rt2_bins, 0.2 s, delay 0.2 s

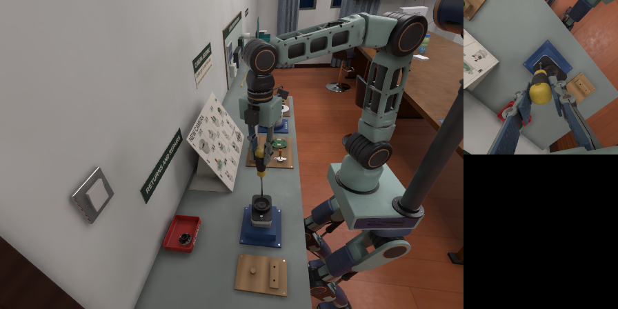R 399 104 296, -1 0 -100, -81 59 1, 31. Base. Camera 438 656 731, 7 -79 -61, -100 -3 -7

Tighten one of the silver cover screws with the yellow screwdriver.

0 128 126 128 127 127 41 255 128 128 128
